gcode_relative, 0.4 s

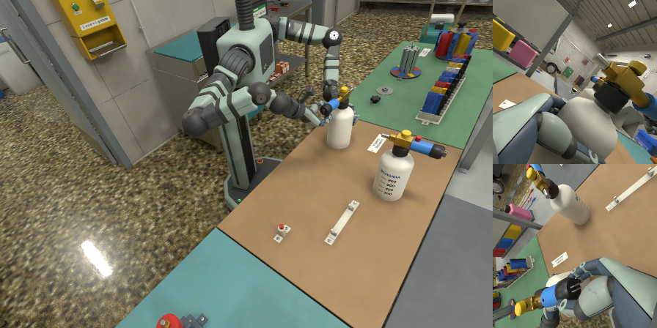R 431 -261 228, 37 92 -11, 43 -28 -86, 31, tips 13 17 104, 21 60 106, 5 60 106, -9 36 47. L 479 -144 126, -11 -99 0, -99 11 1, 81, tips 12 11 103, 17 -86 105, 3 -84 106, -10 -84 102. Base. Camera 561 -1065 760, -38 62 -68, 91 39 -15

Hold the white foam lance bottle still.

T1 G91 G1 X2.2 Y5.5 Z-4.2 A3.6 B-1.2 C-0.5 S15.8
T2 G91 G1 X0.0 Y0.0 Z0.0 A0.0 B0.0 C0.0 S70.9
